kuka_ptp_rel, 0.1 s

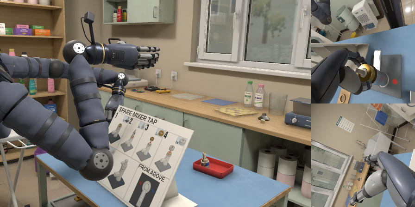R joints 46 16 -21 142 -3 -96 127, 522 -141 503, 80 60 10, 61 -78 -17, 96, tips 15 -12 123, 21 106 124, 4 106 125, -13 107 122, -28 104 102. L joints 84 35 -93 62 125 -91 -106, 555 204 147, 1 -1 -100, 65 76 0, 43, tips 15 -18 124, 24 -76 126, 6 -76 125, -10 -43 56, -22 -42 51. Torso joints 737. Base. Camera 81 -1023 527, 49 85 -21, 87 -49 3

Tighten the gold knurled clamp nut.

R: PTP_REL {A1 0.08, A2 -0.07, A3 -0.14, A4 -0.06, A5 -0.11, A6 -0.05, A7 0.01}
L: PTP_REL {A1 -0.05, A2 -0.49, A3 -0.03, A4 -0.66, A5 -0.23, A6 -0.81, A7 -0.94}
L: GRIP(27.9)
